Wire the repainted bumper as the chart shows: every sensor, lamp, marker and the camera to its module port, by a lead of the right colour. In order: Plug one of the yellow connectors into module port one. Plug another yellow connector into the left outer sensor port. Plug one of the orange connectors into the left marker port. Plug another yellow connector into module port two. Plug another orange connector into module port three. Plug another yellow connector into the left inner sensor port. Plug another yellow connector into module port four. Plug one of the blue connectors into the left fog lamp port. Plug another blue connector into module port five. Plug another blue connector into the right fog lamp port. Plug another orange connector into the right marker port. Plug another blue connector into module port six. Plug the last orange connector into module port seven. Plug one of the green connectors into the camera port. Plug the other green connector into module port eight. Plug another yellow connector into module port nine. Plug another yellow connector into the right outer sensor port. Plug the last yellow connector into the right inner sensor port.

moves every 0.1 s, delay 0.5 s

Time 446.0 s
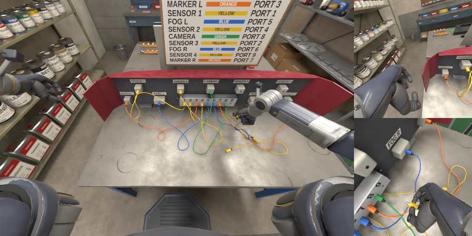C552 R583636356446577535583555507002t518534607i519557609m506545563r490543556l478541551e624572267 L390583338532593519551500414015t518474606i517431607m506456574r490459566l478460559e378583243 E500552

hold
R501499499500501500500
hold
hold
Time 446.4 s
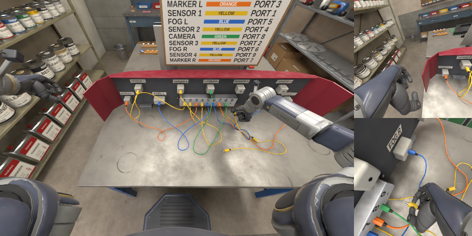C552 R584640364446575538582558501002t518534607i519557609m506545563r490543556l478541551e620574273 L390583338532593519551500414015t518474606i517431607m506456574r490459566l478460559e378583243 E500552

R500500503
R500500508
R500500512499501500500
R500500515
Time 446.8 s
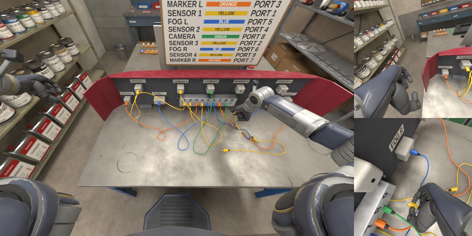C552 R584641365447575538582558501002t518534607i519557609m506545563r490543556l478541551e620575274 L390583338532593519551500414015t518474606i517431607m506456574r490459566l478460559e378583243 E500552

R500499517499501500500
R500499516
R501499512
R501499509
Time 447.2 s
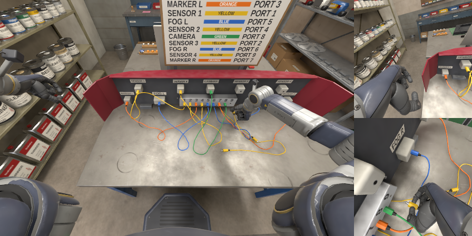C552 R584641367447575538582558500002t518534607i519557609m506545563r490543556l478541551e619575276 L390583338532593519551500414015t518474606i517431607m506456574r490459566l478460559e378583243 E500552

R501499507
R500499506
R500499506
R500498507
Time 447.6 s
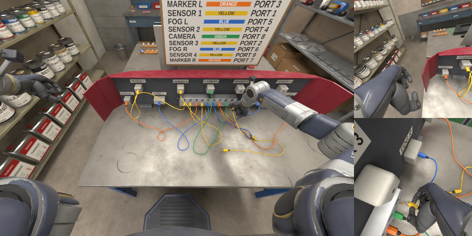C552 R584641374447576538582558498002t518534607i519557609m506545563r490543556l478541551e615574282 L390583338532593519551500414015t518474606i517431607m506456574r490459566l478460559e378583243 E500552

R500498508
R499498509
R499498510
R499498511
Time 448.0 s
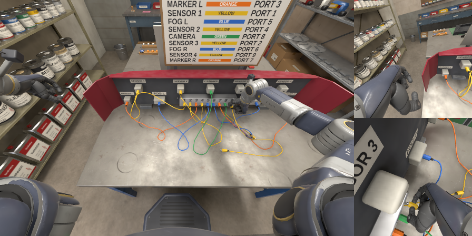C552 R584641378447576538582558498002t518534607i519557609m506545563r490543556l478541551e613574285 L390583338532593519551500414015t518474606i517431607m506456574r490459566l478460559e378583243 E500552

R499498511
R499499510
R499498510501500500500
R499497509
